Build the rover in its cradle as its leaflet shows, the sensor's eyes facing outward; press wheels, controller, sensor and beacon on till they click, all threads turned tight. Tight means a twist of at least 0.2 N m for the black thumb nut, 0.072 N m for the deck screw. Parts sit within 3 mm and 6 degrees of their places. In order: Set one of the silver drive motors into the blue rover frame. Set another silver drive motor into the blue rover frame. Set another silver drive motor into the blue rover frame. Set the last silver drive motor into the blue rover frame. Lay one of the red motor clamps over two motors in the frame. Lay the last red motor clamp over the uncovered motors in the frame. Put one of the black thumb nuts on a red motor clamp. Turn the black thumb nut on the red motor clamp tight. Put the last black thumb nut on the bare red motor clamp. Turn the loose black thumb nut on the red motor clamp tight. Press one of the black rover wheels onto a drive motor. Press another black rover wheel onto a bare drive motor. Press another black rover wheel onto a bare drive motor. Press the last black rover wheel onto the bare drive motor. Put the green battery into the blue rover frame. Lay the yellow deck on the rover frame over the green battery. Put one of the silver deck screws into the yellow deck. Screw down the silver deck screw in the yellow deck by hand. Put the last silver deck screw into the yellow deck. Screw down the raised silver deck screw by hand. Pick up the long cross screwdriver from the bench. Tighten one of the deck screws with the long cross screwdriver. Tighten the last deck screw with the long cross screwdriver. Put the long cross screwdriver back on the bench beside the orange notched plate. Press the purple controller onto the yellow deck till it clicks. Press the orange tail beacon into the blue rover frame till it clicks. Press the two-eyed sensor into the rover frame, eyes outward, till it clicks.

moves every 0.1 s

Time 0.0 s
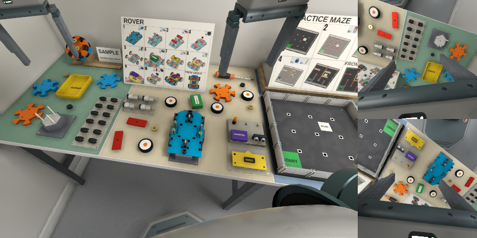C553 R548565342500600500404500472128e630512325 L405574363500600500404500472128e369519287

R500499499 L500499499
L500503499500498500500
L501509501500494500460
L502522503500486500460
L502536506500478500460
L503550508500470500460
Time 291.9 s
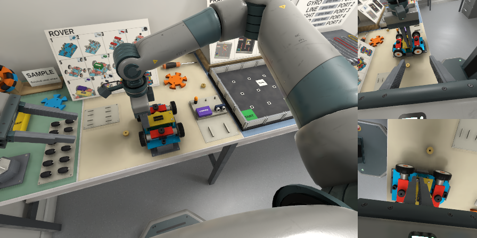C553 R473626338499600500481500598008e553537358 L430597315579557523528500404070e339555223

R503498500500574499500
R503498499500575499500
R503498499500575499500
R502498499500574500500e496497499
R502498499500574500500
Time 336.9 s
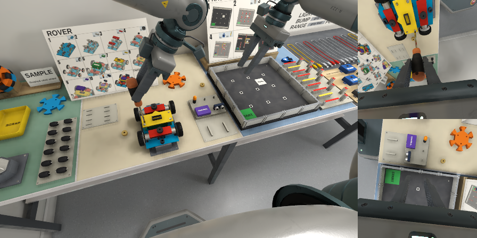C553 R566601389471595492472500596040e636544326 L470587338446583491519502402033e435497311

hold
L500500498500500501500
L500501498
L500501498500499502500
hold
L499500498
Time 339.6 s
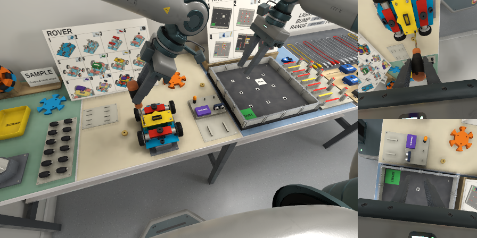C553 R566601389471595492472500596040e636544326 L470589338444583491519502402033e436499312

L500504499
hold
hold
L499504499500507499500
L499504499500514499500
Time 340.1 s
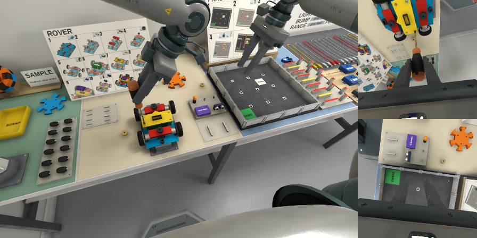C553 R566602389471595492472500596040e636544326 L470589338444582493516502401033e437499312

L498504499500525499500
L498504500500532499500
L498504500499538499500
L499504500499540499500e483492494
L499504500499541499500e479492493
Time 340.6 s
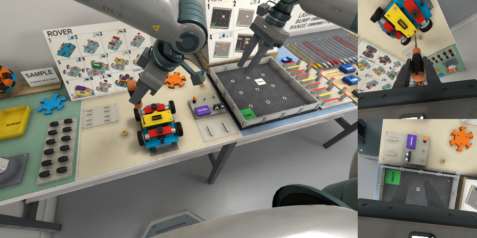C553 R566602389471595492472500596040e636544326 L470589338447582519470503405033e432495310

L500504500499541499500
L500504500499542500500
L500504500499542500500
L500504500499542500500
L501504500498541500500
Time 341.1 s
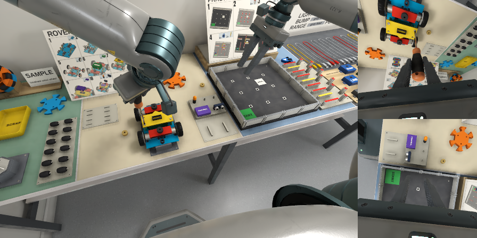C553 R566602389471595492472500596040e636544326 L470589339466582546422503437033e421492306

L501504499498541500500e453505488
L501503498498541500500e449507485
L501503498499542500500
L501503498498542500500
L501503498498542500500e440515476
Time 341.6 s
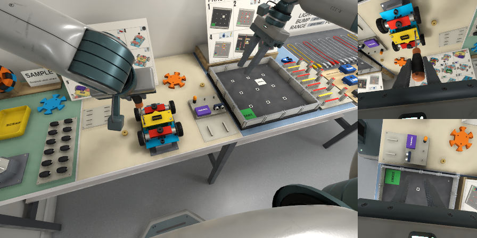C553 R567601389471595492472500596040e636544326 L471589339495582557401502489033e401495300

L501503498498541500500
L500503497499536500500
L500503497499529500500
L500503497499519500500
hold
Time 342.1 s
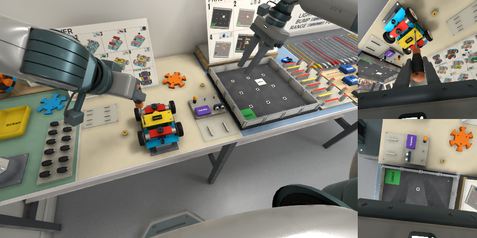C553 R567602389471595492472500596040e637544326 L471589339519582554405502530033e383500290

hold
hold
hold
hold
L499501498498491500500e513495507
L499500498498483500500
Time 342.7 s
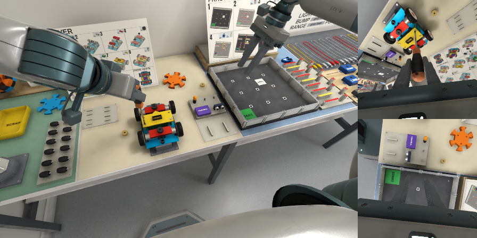C553 R567602389471595492472500596040e637544326 L471589339519582554405502530033e382500290

L499497498498481500500
L500495498499485500500
L499492497499486500500
L499491498500483499500
L499491498500475500500e535485513
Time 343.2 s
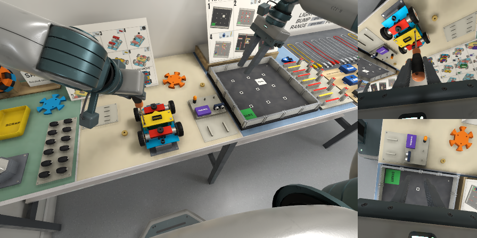C553 R567601388471595492472500596040e637543325 L471588339506583556400502507033e391496294

L498494498500467500500e547484518
L499496498500462501500e555486521
L498496498501460500500e555489519
L498497498502459500500e553492517
L498497498502459499500
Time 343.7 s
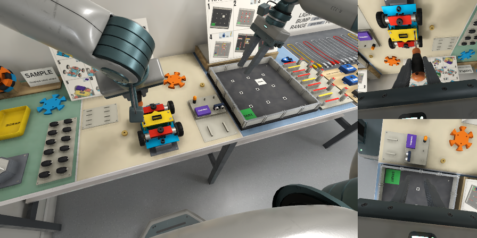C553 R567602389471595492472500596040e636544326 L471587338477583550409501458033e411490301

L498497498502459500500
L499497498502459500500
L499497498502460500500
L499499497501460500500
L499500497501460500500e530507510
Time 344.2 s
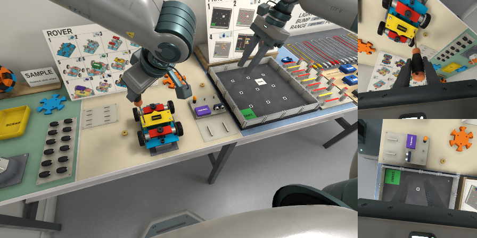C553 R566601389471595492472500596040e636544326 L470586338453583531448502415033e427491307

L499500497501462500500
L500499498501472500500
L500499498
hold
hold
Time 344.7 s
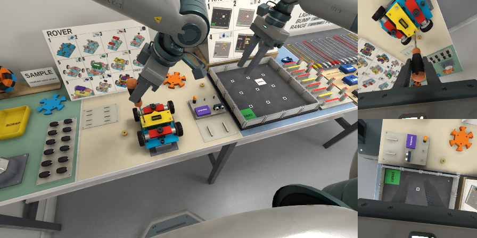C553 R566602388471595492472500596040e636544326 L470587338445583513481503402033e434493309

hold
hold
L498501499498500500500
L497502498497499500500
L497502498
hold
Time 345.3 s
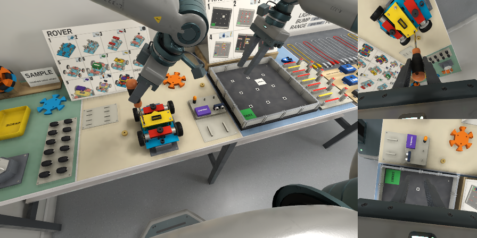C553 R566602389471595492472500596040e636544326 L470587338445583510482500402033e433494309

hold
hold
hold
L499499498500501500500
hold
hold
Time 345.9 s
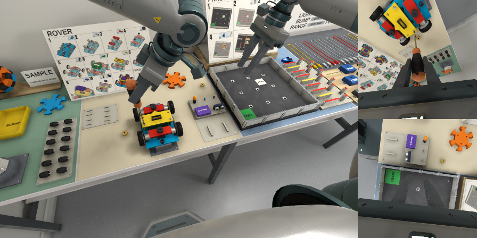C553 R566602389471595492472500596040e636544326 L470587338445583511481500402033e433494309

hold
L499501499
L499503499500500501500
L499506499
L499507498
L498508498
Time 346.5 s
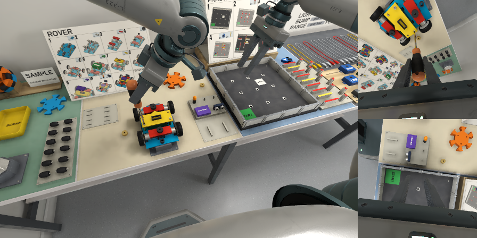C553 R566602389471595492472500596040e636544326 L470588338445583511481501402033e433494310

hold
hold
L497502499
L497497499
L497495499
hold
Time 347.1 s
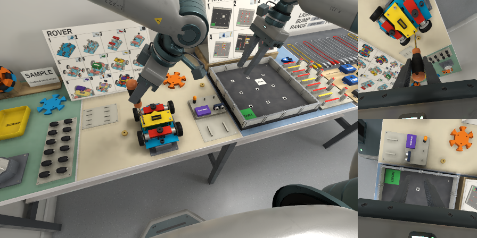C553 R566602389471595492472500596040e636544326 L470587338445583511481500402033e433494309

hold
hold
hold
hold
hold
hold
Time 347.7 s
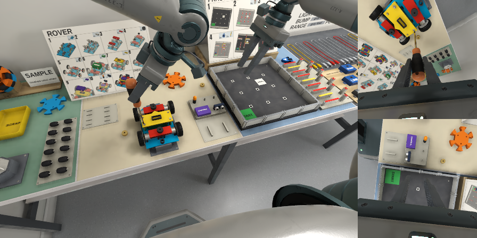C553 R566602389471595492472500596040e636544326 L470587338445583511481500402033e433494309

L499501499
L500502499501499499500
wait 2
L499499499500500500500
L499499498
hold
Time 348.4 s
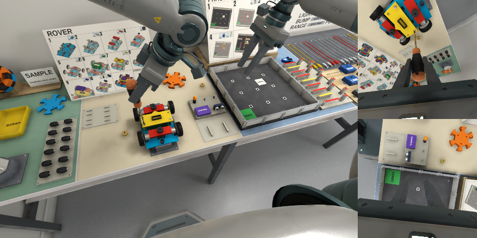C553 R566602389471595492472500596040e636544326 L470587338445583511482500402033e433494309

hold
L499501499
L499503499
L499506499
L499507498
L499508499
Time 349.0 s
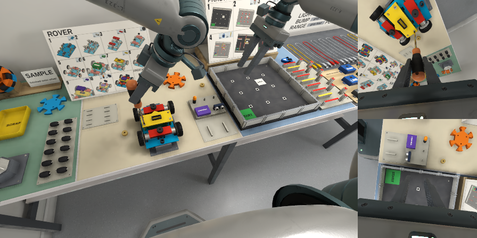C553 R566602389471595492472500596040e636544326 L470588338445583511482501402033e433495310

hold
hold
hold
hold
L497502499
L497497499
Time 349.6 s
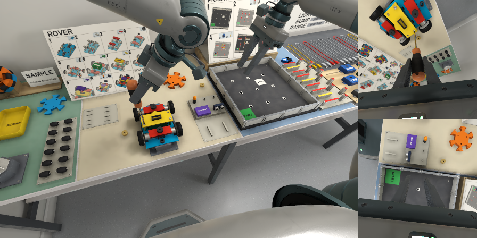C553 R566602389471595492472500596040e636544326 L470588338445583511482500402033e434495310

L498496499
hold
L499496498500500500500
hold
hold
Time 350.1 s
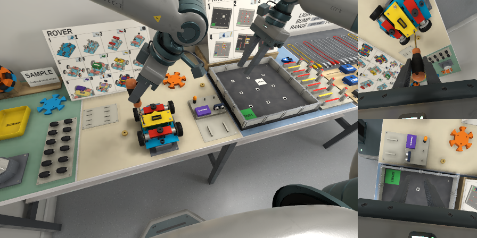C553 R566602389471595492472500596040e636544326 L470587338445583510482500402033e433494309

hold
hold
L500500499
L500501498
hold
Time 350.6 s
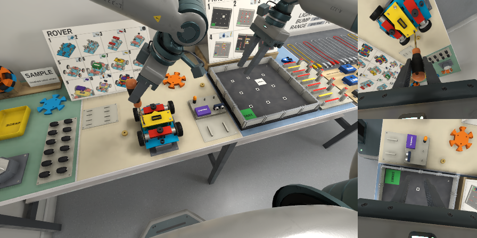C553 R566602389471595492472500596040e636544326 L470587338445583510482500402033e433494309

hold
L499500499
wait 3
L499499499501501500500
hold
hold
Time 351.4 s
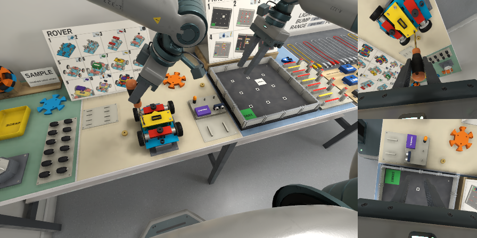C553 R566602389471595492472500596040e636544326 L470588338445583511481500402033e433494309

L499499498500500501500
hold
hold
hold
L499500498
L499502498e504501501
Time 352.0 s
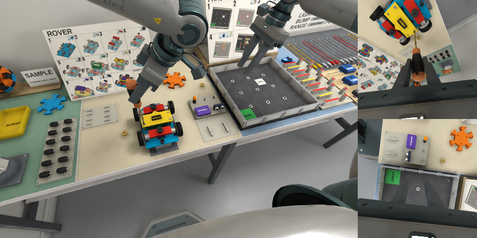C553 R566602389471595492472500596040e636544326 L470588338445583511481500402033e433494309

L499505498e504503502
L498507499e504504503
L498507499
hold
hold
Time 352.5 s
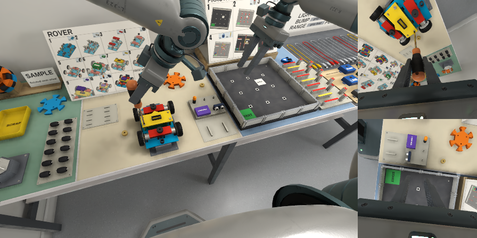C553 R566602389471595492472500596040e636544326 L470588338445583511481501402033e434494310

L497501499
L497496499
L498495499
hold
hold
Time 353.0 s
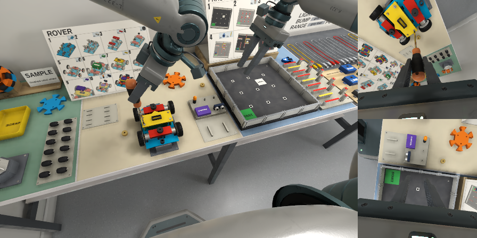C553 R566602389471595492472500596040e636544326 L470587338445583511481500402033e433493309

hold
hold
hold
hold
L499499498500499499500
L500499498
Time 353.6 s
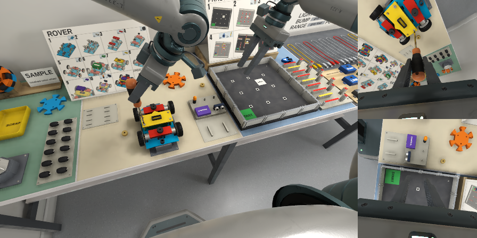C553 R566602389471595492472500596040e636544326 L470587338445583511481500402033e434493309

hold
hold
hold
L500500499500500501500
L501500499500501501500
hold
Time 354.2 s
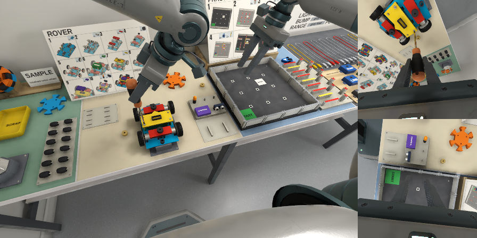C553 R566602389471595492472500596040e636544326 L470587338445583510482500402033e434494309

hold
hold
hold
L499500498501500500500
L498501498
L498504498
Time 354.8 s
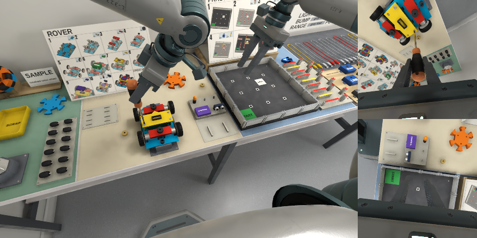C553 R566602389471595492472500596040e636544326 L470588338445582511481501402033e434494309

L499506499
L499505499
hold
L499505499500500500500
hold
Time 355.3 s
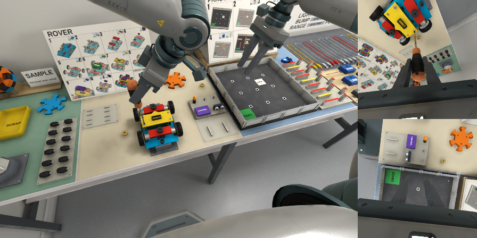C553 R566602389471595492472500596040e636544326 L470588338444582511481501402033e434494310

hold
hold
L498504499500506499500
L498504499500514499500
L498504500500526500500
L499505500500534500500
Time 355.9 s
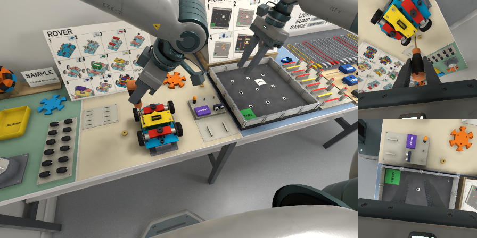C553 R566602389471595492472500596040e636544326 L470588338446582518469501405033e433493309

L499505500499540500500e476495493
L500505500499543500500e471496491
L500505500499544500500e465498491
L500505500499544500500e459502490
L500505499498543500500e453505489
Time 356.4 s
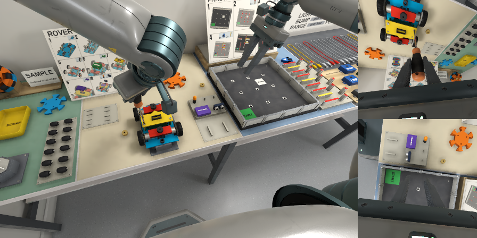C553 R566602389471595492472500596040e636544326 L470588339465581546422501438033e421490305

L500504499498543500500e448508487
L501504498498543501500e444512486
L501504498498544501500e441513482
L501504498498544501500e439516478
L500504497498543501500e439517474
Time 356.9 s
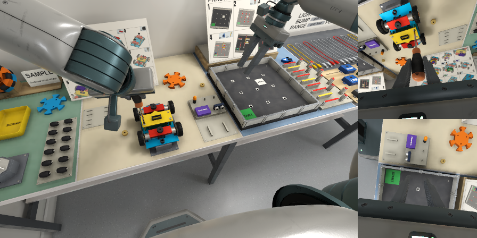C553 R566602389471595492472500596040e636544326 L471588339496581558400501493032e398493297

L500504497499538501500e449516476
L500504497499530501500
L500504497499520501500
hold
hold
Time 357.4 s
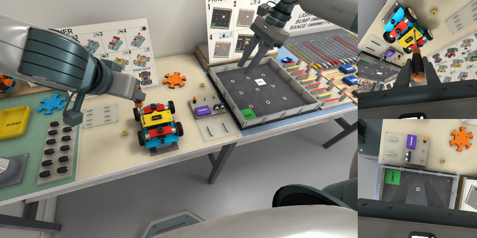C553 R567602389471595492472500596040e637544326 L471588339518581555405501530032e383498289

hold
hold
hold
L498502498498491501500
L498501498498483501500
L498498498498481501500
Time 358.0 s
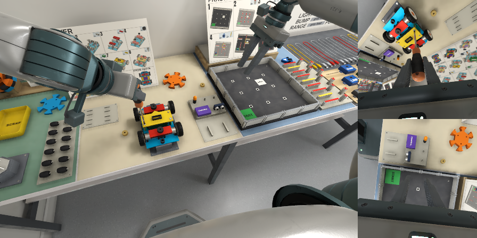C553 R567602389471595492472500596040e637544326 L471588339515581556403501524032e386497291

L499496498499485501500
L499493497499486501500
L498492497500483500500
L498491498500475500500e537484512
L498493498500467500500e549483516
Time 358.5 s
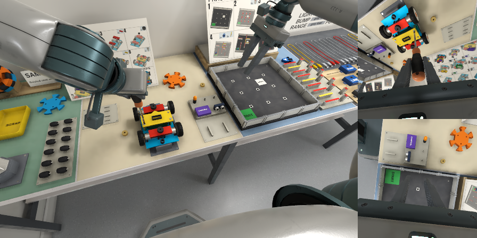C553 R567601388471595492472500596040e637544326 L471587338500583556400500500032e395493295

L499495498501462501500
L499496499502460500500
L499497499503459500500
L498497498503459499500
L498497498503459499500e545499512
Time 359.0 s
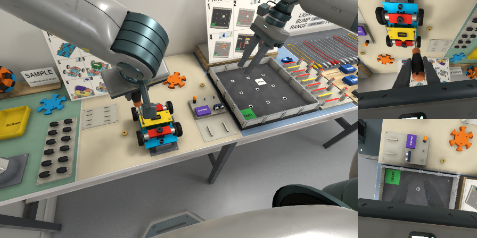C553 R566602389471595492472500596040e636544326 L470586338469583547415499447032e417489302

L499498498503460499500
L499500497501460500500
L499500497500459500500
L499500498500459500500
L499499497501461500500
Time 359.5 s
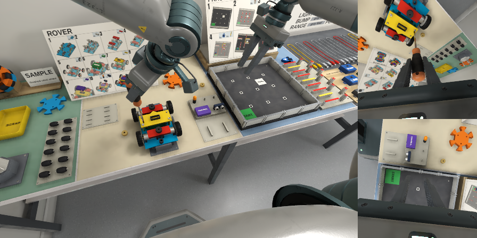C553 R566602389471595492472500596040e636544326 L470586338449582524458500409032e431490307

L500499497501473500500
L500499498501485500500
hold
L499499498
hold
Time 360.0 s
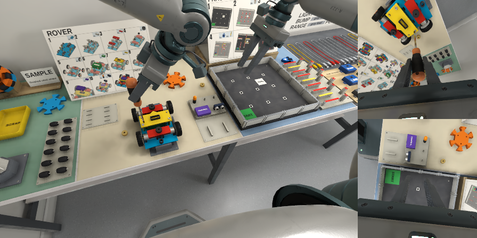C553 R566601389471595492472500596040e636544326 L470586337444582511482501402032e435492308

hold
L498497499499500500500
L497497499
L496497498
L495499497499500500500e498500500
L496501497e499500500
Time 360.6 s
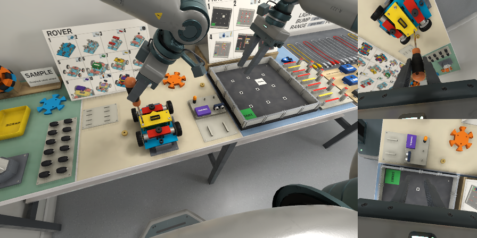C553 R566601389471595492472500596040e636544326 L469585337444582510481500402032e434492308

L497502498
hold
hold
hold
hold
L499500498500500499500
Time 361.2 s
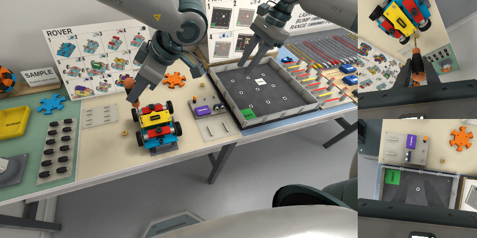C553 R566601389471595492472500596040e636544326 L469586337444582510481499402032e434492308

L500501498
hold
hold
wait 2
L499501499
L499503499501500500500
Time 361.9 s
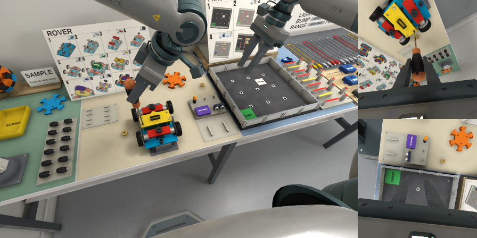C553 R566601389471595492472500596040e636544326 L469587337445583510481499402032e434492308

L499506499
L499507499
hold
hold
hold
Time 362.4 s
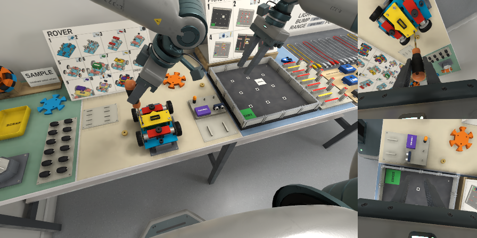C553 R566601389471595492472500596040e636544326 L469588338444582511481500402032e434493309

L498500499
L498495499
L498494499500500498500
hold
hold
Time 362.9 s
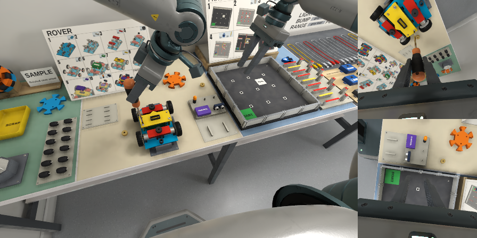C553 R566602389471595492472500596040e636544326 L469586337445583510482500402032e433492308

hold
hold
hold
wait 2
L499500498
L499501498499500501500
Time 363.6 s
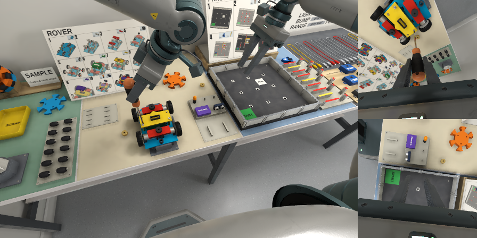C553 R566601389471595492472500596040e636544326 L469586337446583510481500402032e433492308

hold
hold
hold
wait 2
L500500499501501500500
hold
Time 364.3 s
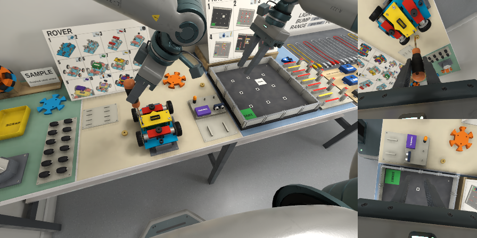C553 R566601389471595492472500596040e636544326 L469587337445583510481499402032e433492308

hold
hold
L499500498500499500500
L499502498
L499504498
L500506498
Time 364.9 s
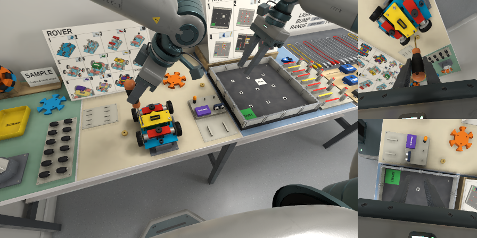C553 R566601389471595492472500596040e636544326 L469587337445583510482500402032e433492308

L499506498
hold
hold
hold
L498500499
